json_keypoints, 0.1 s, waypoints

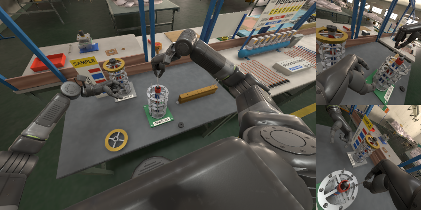R 501 -196 305, 4 3 -100, 81 58 5, 0, tips 16 37 124, 16 53 126, 7 44 67, -10 42 59, -22 41 54. L 499 15 242, -41 -71 -58, -87 50 0, 29, tips 15 -16 125, 15 -76 125, 6 -44 74, -10 -40 66, -21 -39 60. Base. Head -21 54. Camera 66 -27 684, 53 -21 -82, -36 -93 0
{"right": {"points": [495.6, -199.4, 425.1, 492.5, -201.4, 304.7, 508.8, -189.8, 305.7], "thumb": [15.7, 37.1, 124.5], "index": [16.5, 52.7, 125.6], "middle": [6.6, 43.7, 66.7], "ring": [-10.4, 41.8, 58.9], "little": [-21.8, 40.6, 53.7]}, "left": {"points": [547.9, 99.8, 310.8, 477.8, 26.9, 241.7, 520.1, 2.7, 241.6], "thumb": [14.9, -16.3, 124.6], "index": [15.3, -76.4, 125.1], "middle": [6.1, -43.7, 74.2], "ring": [-9.6, -40.3, 65.8], "little": [-21.0, -38.9, 59.7]}, "base": [0.0, 0.0, 0.000], "head": [-0.367, 0.949]}

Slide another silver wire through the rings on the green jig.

{"right": {"points": [495.1, -198.9, 402.8, 492.6, -201.4, 282.4, 508.7, -189.7, 283.5], "thumb": [16.8, 43.9, 122.4], "index": [17.7, 46.2, 123.5], "middle": [6.5, 43.7, 67.5], "ring": [-9.7, 41.2, 59.5], "little": [-20.8, 39.8, 55.2]}, "left": {"points": [547.7, 99.1, 310.8, 477.7, 26.2, 241.7, 520.0, 2.0, 241.6], "thumb": [14.9, -16.4, 124.6], "index": [15.2, -76.4, 125.1], "middle": [6.1, -43.7, 74.3], "ring": [-9.7, -40.4, 65.1], "little": [-21.6, -39.8, 58.9]}, "base": [0.0, -0.4, 0.000], "head": [-0.353, 0.946]}
